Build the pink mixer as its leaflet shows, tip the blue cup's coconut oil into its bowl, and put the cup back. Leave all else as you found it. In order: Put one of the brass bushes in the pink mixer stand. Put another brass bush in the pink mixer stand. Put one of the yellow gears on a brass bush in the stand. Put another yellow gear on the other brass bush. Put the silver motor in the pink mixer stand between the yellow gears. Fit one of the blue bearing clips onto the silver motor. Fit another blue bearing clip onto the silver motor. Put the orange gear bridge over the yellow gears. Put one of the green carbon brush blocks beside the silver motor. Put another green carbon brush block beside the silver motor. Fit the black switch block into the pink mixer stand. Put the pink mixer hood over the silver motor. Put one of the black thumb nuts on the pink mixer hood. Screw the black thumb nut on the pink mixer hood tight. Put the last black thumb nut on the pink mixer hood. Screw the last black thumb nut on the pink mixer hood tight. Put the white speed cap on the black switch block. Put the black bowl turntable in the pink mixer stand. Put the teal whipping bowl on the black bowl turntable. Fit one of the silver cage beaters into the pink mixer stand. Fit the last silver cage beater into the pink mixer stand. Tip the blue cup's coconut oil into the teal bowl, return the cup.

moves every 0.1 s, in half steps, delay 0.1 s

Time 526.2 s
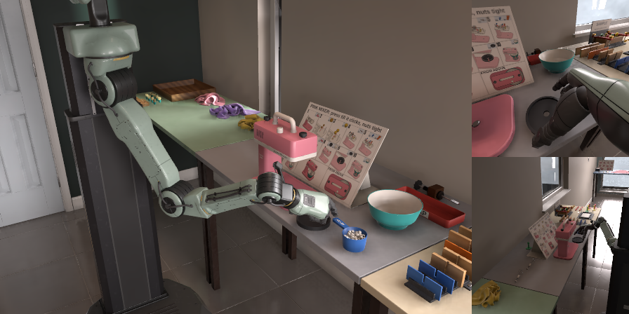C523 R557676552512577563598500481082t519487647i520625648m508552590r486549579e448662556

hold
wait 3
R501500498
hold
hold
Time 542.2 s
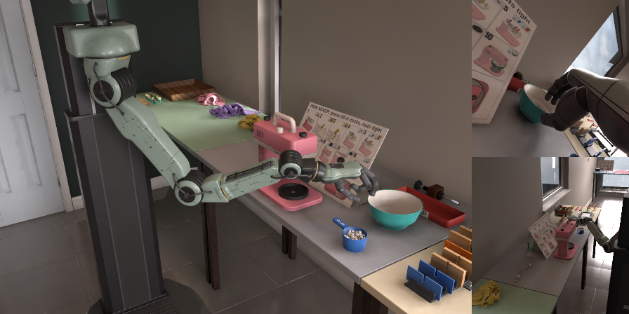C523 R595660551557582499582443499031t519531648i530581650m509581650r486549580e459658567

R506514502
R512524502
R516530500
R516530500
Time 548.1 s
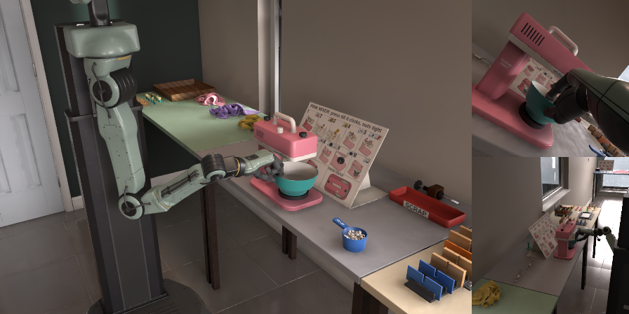C523 R528660589555578530568438538000t519545648i530565650m503562650r486551567e408676579

R500500500502498497500
R500502500502488491500
R501502498502478488500
R501498498502484491500
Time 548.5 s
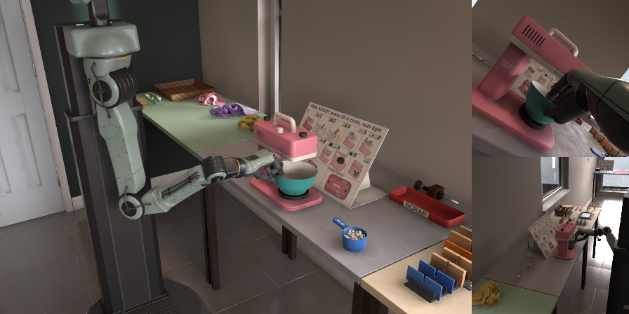C523 R528660589556576534563435542000t519546648i529565650m505562650r486551567e409676578

hold
Rt501525490m501486492
hold
R500500500500500500500
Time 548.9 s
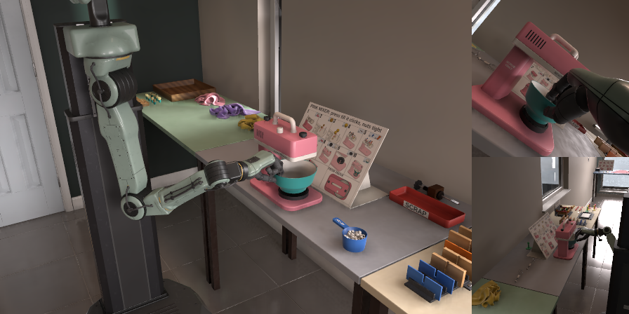C523 R528660589556574537560433544000t519546648i529565650m506562650r486551567e410676578

R500504500
R500506500497502500500
R500506500
R500504500
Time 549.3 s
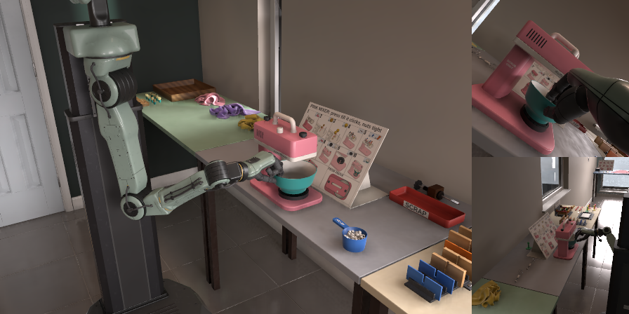C523 R529661589555575536560434545000t519546648i529565650m506562650r486551567e409676578

R500504500
R500506500
R498508499
R498508499
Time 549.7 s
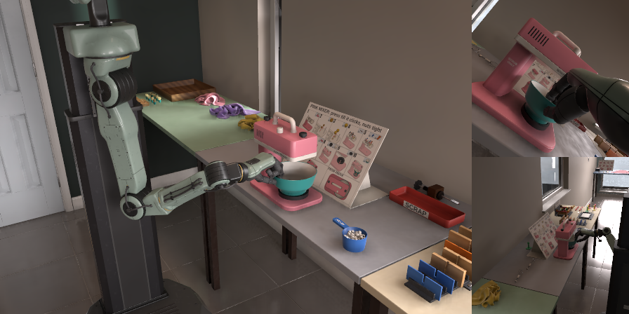C523 R529663589555575536560434545000t519546648i529565650m506562650r486551567e409676578

R500506500
R500504500
hold
hold
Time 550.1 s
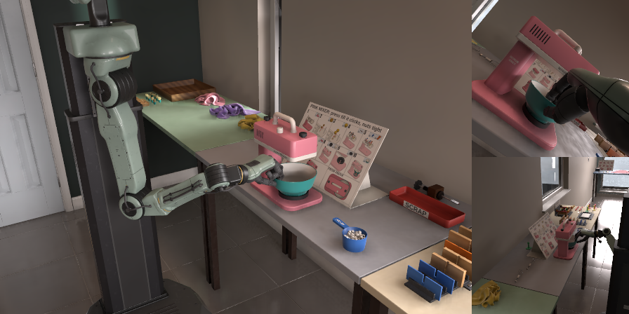C523 R529664589556575536560434545000t519546648i529565650m506562650r486551567e408676579

hold
hold
R500502500t500519493i499490496m501488493
Rt500506498i500497499m501496498
Rt500499500i500501500m499500500
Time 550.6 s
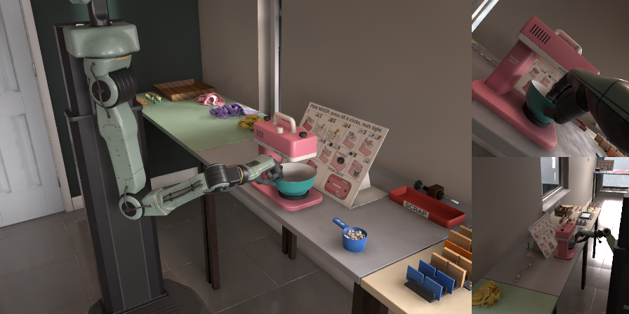C523 R528664589556575536560434545000t519545648i530565650m508562650r486551567e408676579

Rm498501500
Rt500499500i499501500
Rm500501500
Rt500497500i500502500m500502500
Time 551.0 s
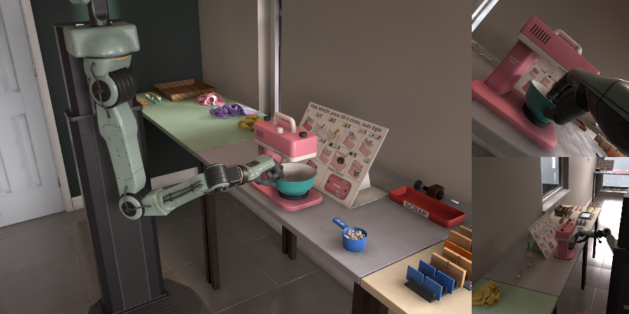C523 R529664589556575536560434545004t519544648i529568650m506565651r486551567e408676579

Rt500493500i500507499m500509499r500499503
Rt500490500i501512499m501515499r500499506
Rt500493500i501510500m502512499r500499507
Rt500497500i501504501m502505500r500499507
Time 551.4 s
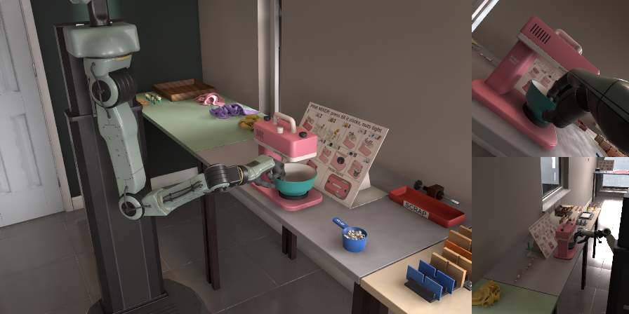C523 R529664589556575536560434545024t519535648i530578649m507578649r486550573e408676579

Rr500499506
Rr500499505
hold
Rr500499501
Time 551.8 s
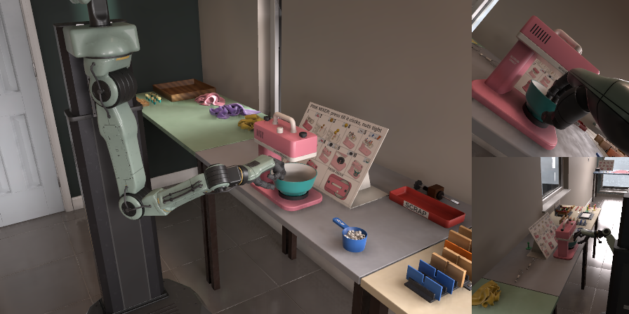C523 R529664589556575536560434545025t519534648i530578650m508578650r486549580e408676579

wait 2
R497484490
R495468481
R493460477
R490462477
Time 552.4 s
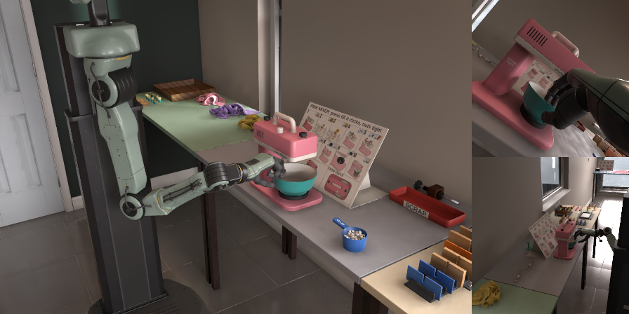C523 R528660586556575536560434545025t519534648i530578650m508578650r486548580e410676577

R481468482499498502500
R472476490498498503500
R470480502499498502500
R470482509499498502500
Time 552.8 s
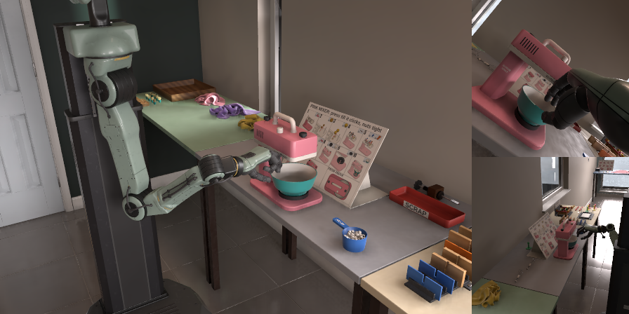C523 R523653583555576535561435546025t519534648i530578650m508578650r486548580e411676576

R468484511498500499500
R467486509501504496500
R478492505
R493498502501500498500
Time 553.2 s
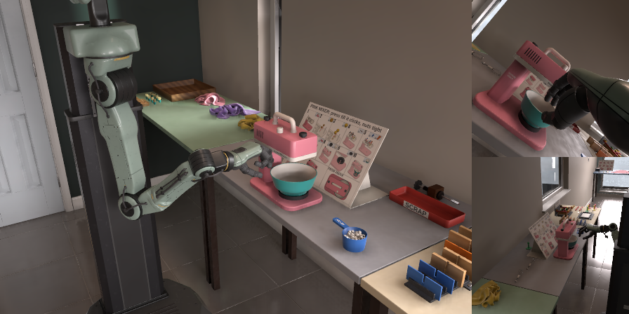C523 R516650585556575534560434545025t519534648i530578650m508578650r486548580e405676579

hold
hold
hold
hold
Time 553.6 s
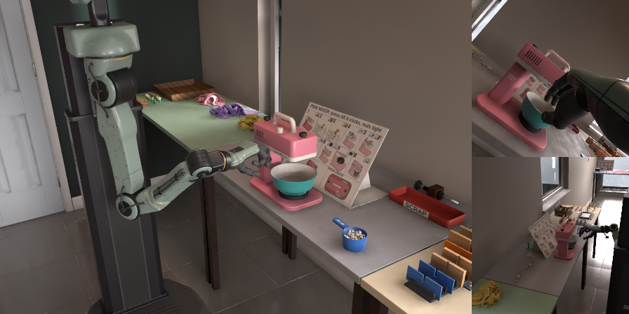C523 R516650585557575535560434545025t519534648i530578650m508578650r486548580e405676579

Rt500499501i500502501m500499500
Rt500489503i499514503m499492495
Rt500472502i497531502m499476472
Rt501463500i493537499m500475451
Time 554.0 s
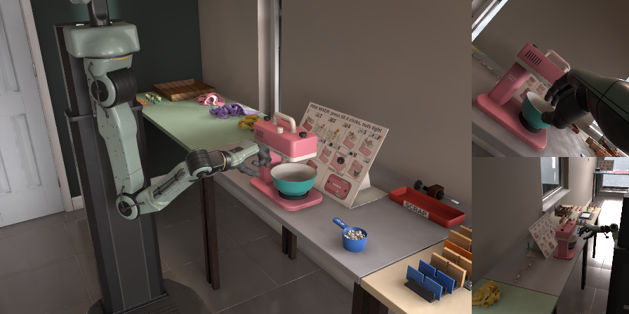C523 R516650585557575535560434545033t519528651i530587653m507572646r486548580e405676579

Rt501464496i494532495m501486455
Ri493517495m501499472
Rm500501488
Ri497505498m500500494
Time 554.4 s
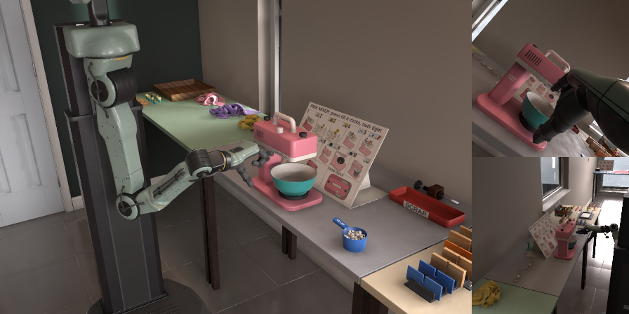C523 R516650585557575535560434545079t520489648i522620650m508552594r486548580e405676579

Rm500500497
hold
hold
hold
hold
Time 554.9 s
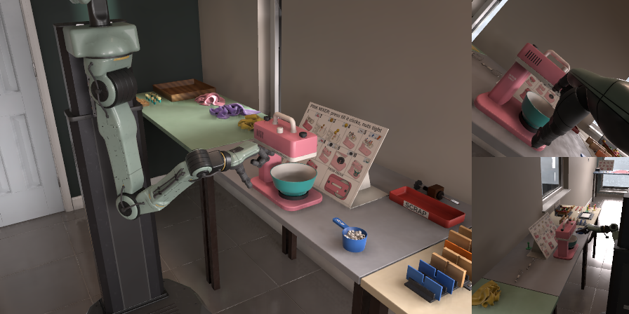C523 R516650585557575535560434545082t520487647i520623649m508553590r486548580e405676579

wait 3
R501506508499496504500t500507502i500497501
R498514519497490510500t500511502i500494501
R485514529494482511500t500513501i500491500
R467512538491478511500t500512500i500490500
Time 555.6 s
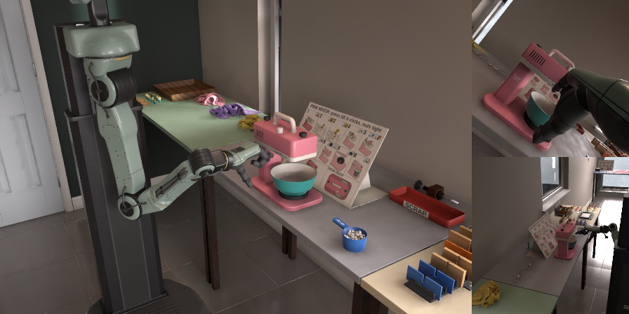C523 R514652589550579537559438551068t520497649i520615650m508553590r486548580e408676578

R452512551487474513500t499509499i499490499
R443514565485470516500t499509500i499490500
R451516578483472515500t500508497i500490495
R463518588482478513500t501510491i501490489
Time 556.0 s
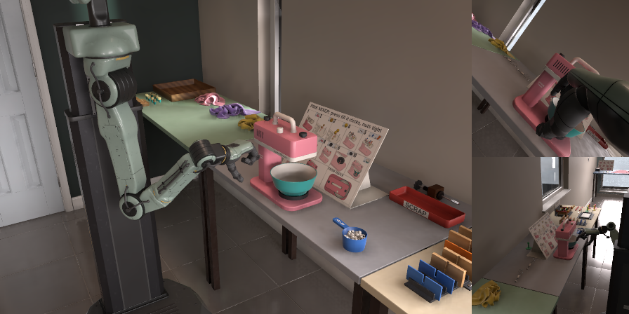C523 R502657606532588535552453571046t520511647i520599647m508553590r486548580e409676579

R475516593484486510500t502511484i502490485
R485512590487492507500t501508486i502491486
R491512588489496507500t501506489i502491492
R498512586492500504500t501507494i502491496
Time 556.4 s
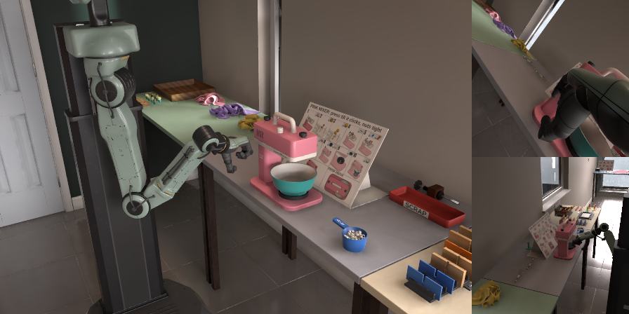C523 R498660625525593526551465578028t522522630i522587631m508553590r486548580e410676581

R504510585492502501500t501509497i501491499
R510510587492504501500t500509499
R520512590492506504500t500507500i500495500
R528514594493508505500t500501500
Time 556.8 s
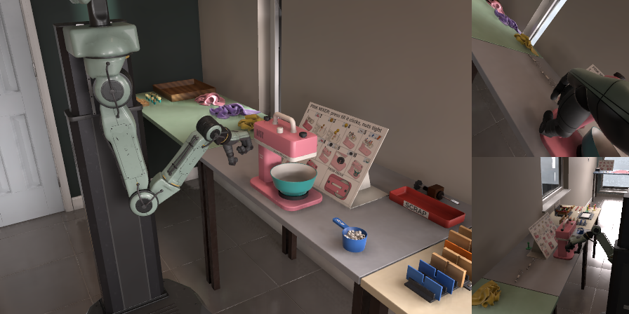C523 R500663642523595519554471579015t522532629i523579631m508553590r486548580e415675585

R541516599493510505500t501500500
R553518604492514507500t500501500i500499500
R563518604493518509500t500504500
R568516600493518512500t500502499i500497499
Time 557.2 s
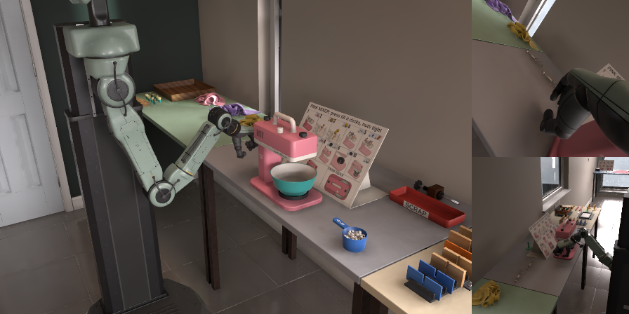C523 R511667664518598510564481575013t522533629i523578631m508552590r486548579e429671598

R572512599494520511500t500505498i501493498m500500497r500501497
R575510595496522512500t500500499i500499500m501500500r500500501
R571510590497520510500t500500501i500502501m500500501r500500501
R568508585497518508500
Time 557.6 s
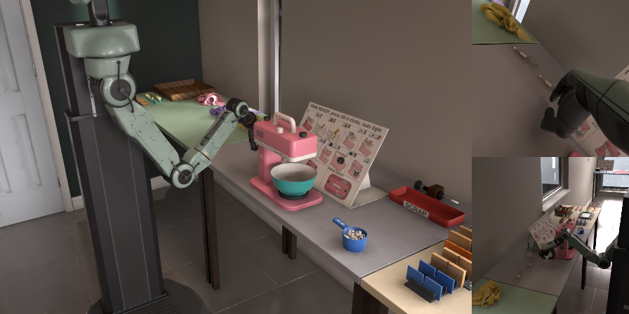C523 R526670684508600503576492565009t522536628i524575630m508552589r486548580e444661615

R565508579498518506500t500500501
R558510575501518506500
R552512570501518506500
R545516562500516503500
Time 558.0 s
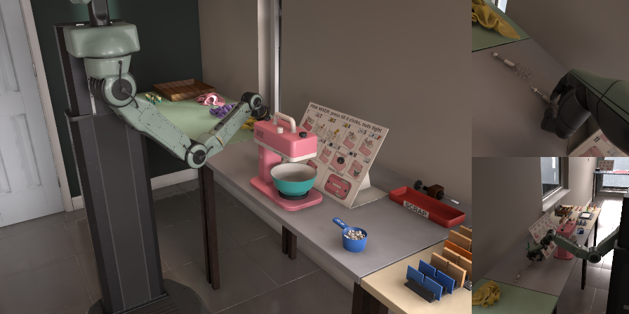C523 R539673701501600500584499554010t522536629i524577631m508552590r486548580e455647628

R537520550502512501500
R522524533502508501500
R511522519
R505512507
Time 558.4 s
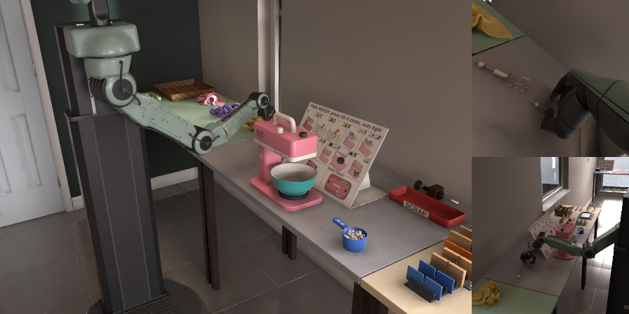C523 R544678709499600499587502549010t522536629i524577631m508552590r486548580e459640634

hold
hold
hold
hold
hold
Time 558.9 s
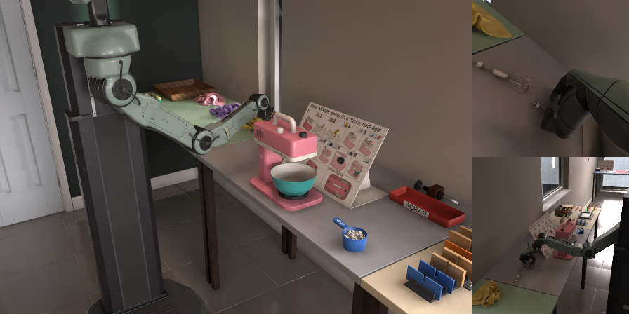C523 R544678709499600500587501549010t522536629i524577631m508552590r486548580e459640634

R502500501
hold
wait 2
R496510505
R491522511
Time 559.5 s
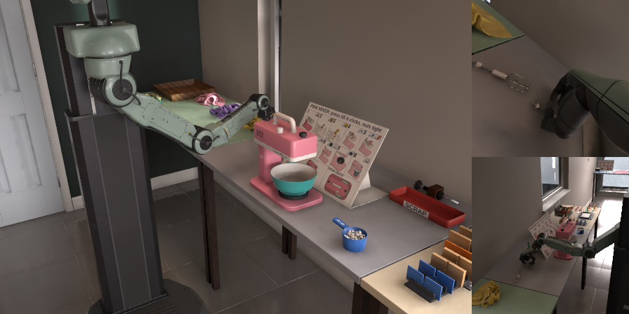C523 R544679709499600500587500549010t522536629i524577631m508552590r486548580e459640634

R493528509
R498528503
R498524499501500498500
R498520499
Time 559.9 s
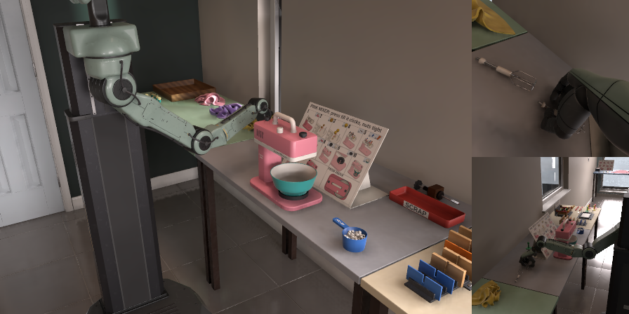C523 R543685711499600500587501549010t522536629i524577631m508552590r486548580e457642634

hold
R499504502
Rt500502500i500498500
Rt500505500i500495500
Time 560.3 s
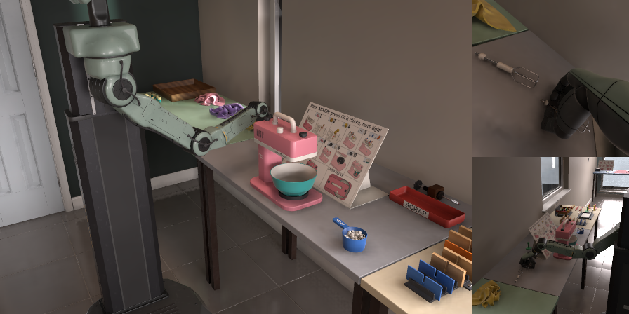C523 R543687711500600500587500549010t522536629i524577631m508552590r486548580e457642634

Ri500495500
Ri501495500
Ri501495500
Rt500501500i501495500
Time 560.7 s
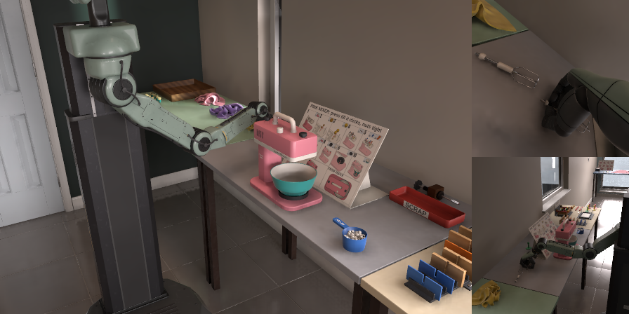C523 R543687711500600500587500549002t522540629i524571631m508552590r486548580e457642634

Rt500503500i500495500
Rt500504500i500495500
Rt500504500i500495500
Rt500504500
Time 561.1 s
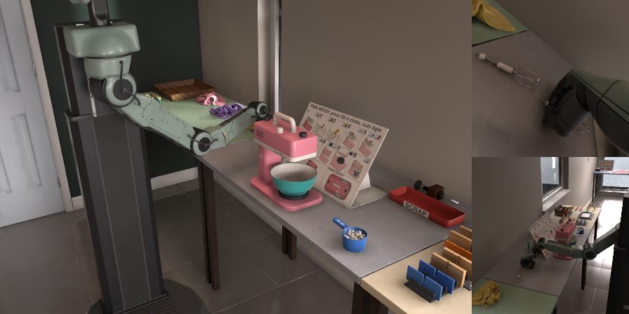C523 R543687711500600500587500549000t522543629i525565631m508552590r486548580e457642634

Rt500501498i500498498m500500499
Rt500504497i501496496m500500497r500500497
Rt501506496i502494495m500500496r500500496
Ri501494497m500500496
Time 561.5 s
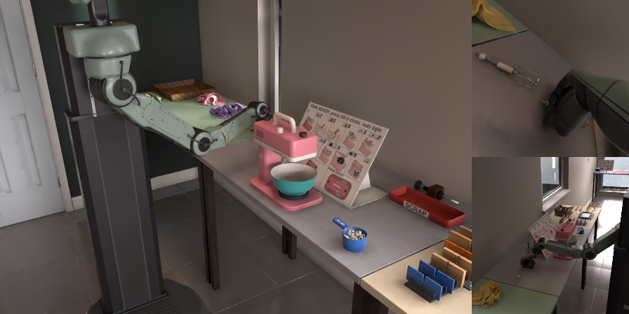C523 R543687711500600500587500549000t522544628i525564630m508553587r486548577e457642634

Rm500500496r500500497
Rm500500496r500500497
Rt501506498m500500496r500500497
R500496500m500500496r500501497
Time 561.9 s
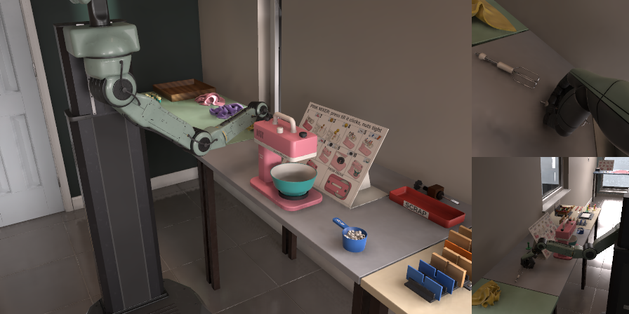C523 R543687711500600500587500549000t522545628i525563630m508553582r486549573e457642634

R500486500i501494497m500500496r500501497
R500474500
R498460499m500501497r500501497
R498448499t501503499i501497499m500501499
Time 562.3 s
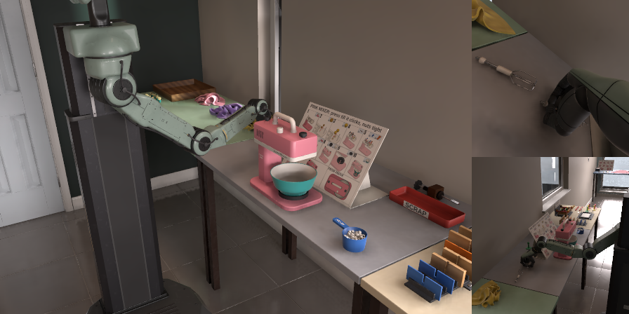C523 R543681711500600500587500549000t522545628i525563631m508553578r486550570e458641634

R495430496m500500502r500501500
R492414494499502502500
R486400492i500496497m500500503r500500503
R480390487t501505498i500495497m500500501r500500501
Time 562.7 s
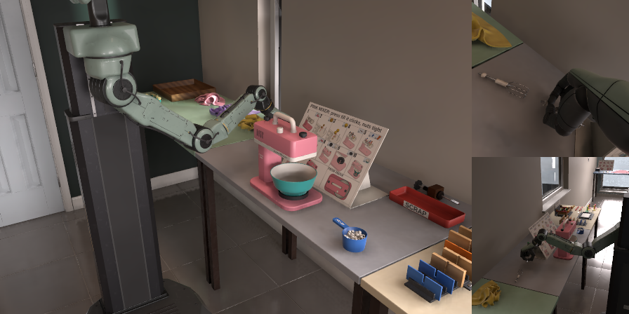C523 R541663710500600500588500548000t522545628i525563631m508553580r486551570e459638636

R477386484
R475390483t501506498i501494497m500500498r500500499
R477404484t501507497i501493496r500500498
R480418484m500501497r500501498
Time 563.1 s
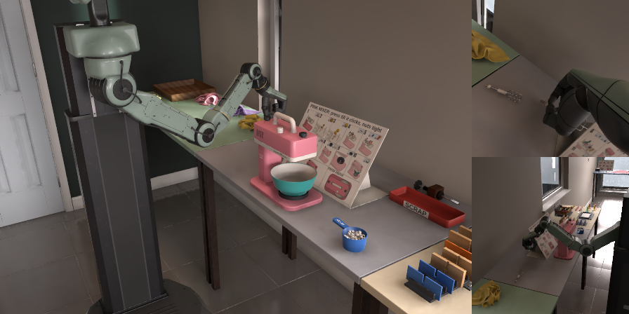C523 R536640706500600501588499548000t522545629i525563631m508553578r486551570e462633639

R483436486
R486454489
R491476493
Rm500500499r500500499
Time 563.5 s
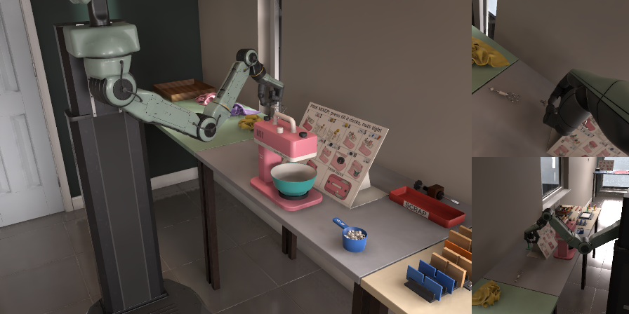C523 R533629703500600500588500548000t522545629i525563631m508554577r486552569e463630641

hold
hold
B503500500
B513500500
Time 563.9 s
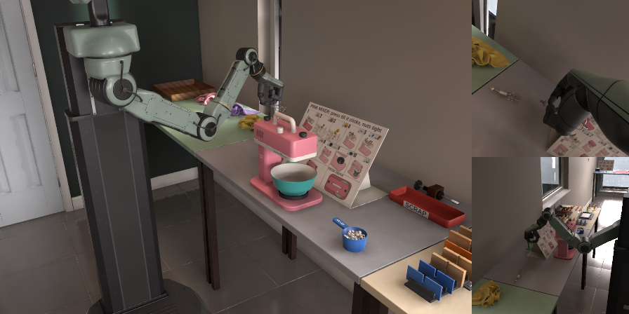C523 R533629703500600500588500548000t522545629i525563631m508554576r486551568e463630640

B527500500
B538500500
B546500500
B550500500
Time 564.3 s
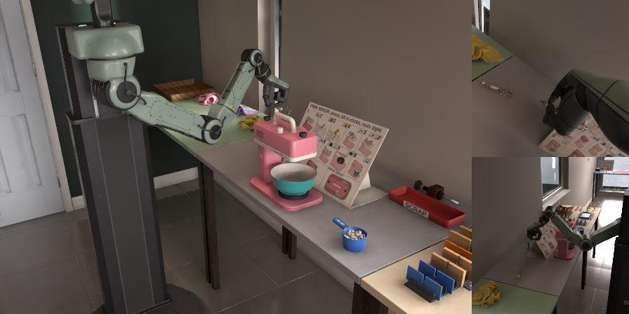C523 R541629689500600500588500548000t522545629i525563631m508554576r486551568e471630627

B548500500
B543500500
B534500500
B522500500
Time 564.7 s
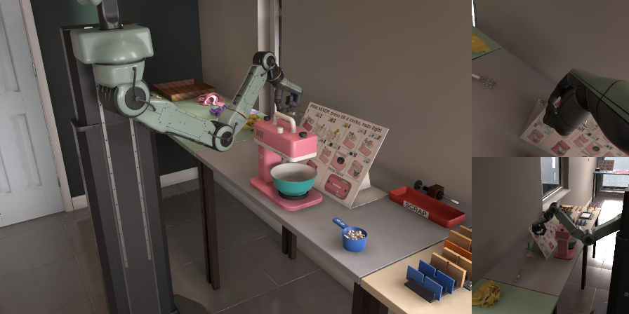C523 R551629672499600500588500548000t522545629i525563631m508554576r486551568e480630610

hold
hold
hold
hold
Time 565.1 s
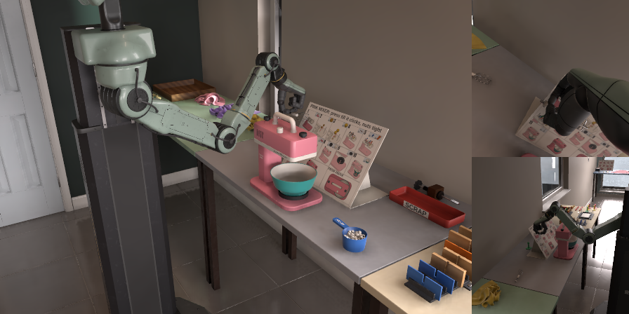C523 R551629672500600500588500548000t522545629i525563631m508554576r486551568e481630608

hold
R510510485508504506500
R520522472517508511500
R533522449525514517500
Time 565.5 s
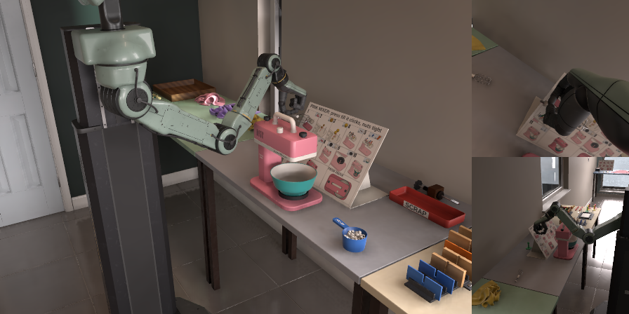C523 R553632668496600506589501545000t522545629i525563631m508554576r486551568e483632605

R541516426530520524500
R546506404538524530500
R548500388542526534500
R550496379545528536500
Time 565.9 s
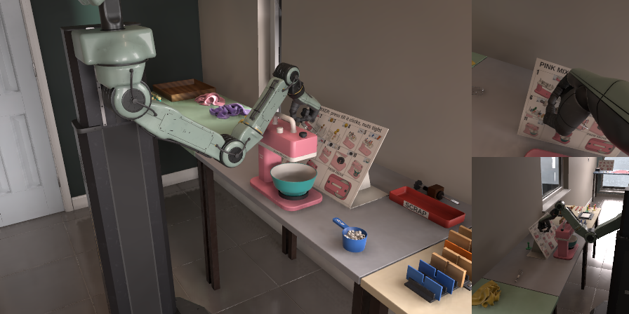C523 R562633650479591535595511531000t522545629i525563631m508554576r486551568e491637587

R551498375549528539500
R548498372551528538500
R544500371553530537500
R540502373555532536500
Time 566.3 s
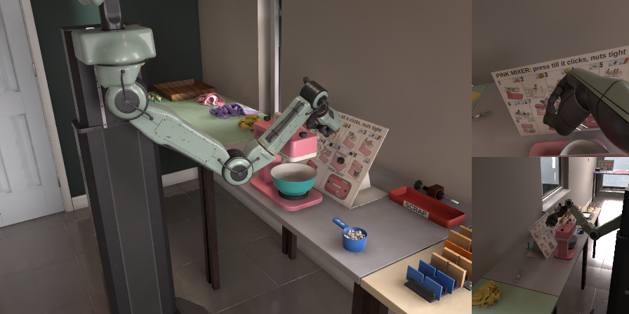C523 R573632623468562571594529517000t522545629i525563631m508554576r486551568e495642562

R534502374558532536500
R527502376561532533500
R518506381560534530500
R507510395560534530500
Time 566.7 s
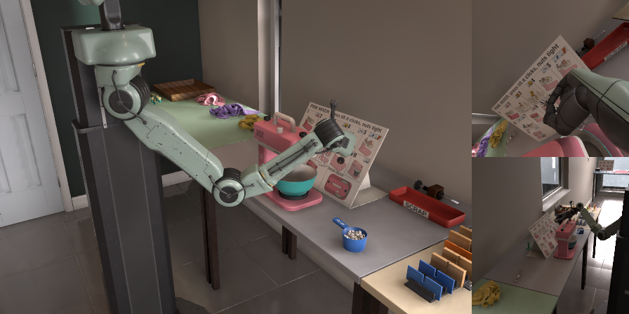C523 R580630597479516597588547511000t522545629i525563631m508554576r486551568e487651543

R497514411560534527500
R488520434557534525500
R479526455553530524500
R466532475542524521500
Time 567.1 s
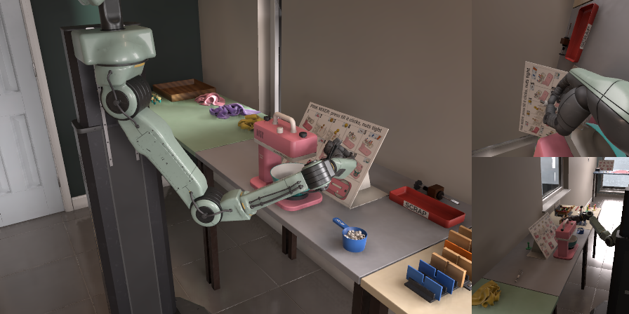C523 R579632581505471596580559513000t522545629i525563631m508554576r486551568e469663539

R456536491533520516500
R450536501525514510500
R448534510516508505500
R457526512508500499500
